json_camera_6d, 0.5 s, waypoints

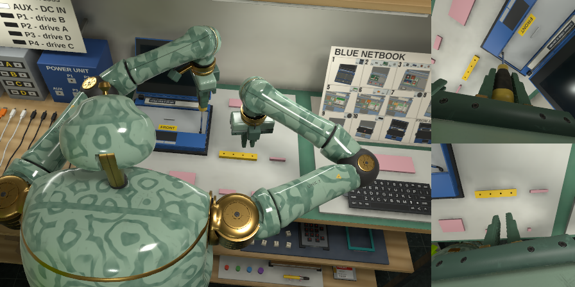R 93 -3 1091, -4 55 83, 100 -5 8, 13. L -39 -130 1115, -3 59 80, -29 -78 56, 29. Base. Camera 1842, 3 -60 -80
{"right": {"position": [0.093, -0.003, 1.091], "rotation": [-0.086, -0.831, 0.549, 0.996, -0.052, 0.077], "gripper": 0.013}, "left": {"position": [-0.039, -0.130, 1.115], "rotation": [-0.956, 0.217, -0.199, -0.292, -0.775, 0.560], "gripper": 0.029}, "base": [0.000, 0.000, 0.000]}

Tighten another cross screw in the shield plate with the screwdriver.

{"right": {"position": [0.093, -0.003, 1.091], "rotation": [-0.086, -0.831, 0.549, 0.996, -0.052, 0.077], "gripper": 0.013}, "left": {"position": [-0.043, -0.132, 1.115], "rotation": [-0.281, 0.770, -0.574, -0.959, -0.246, 0.139], "gripper": 0.000}, "base": [0.000, 0.000, 0.000]}
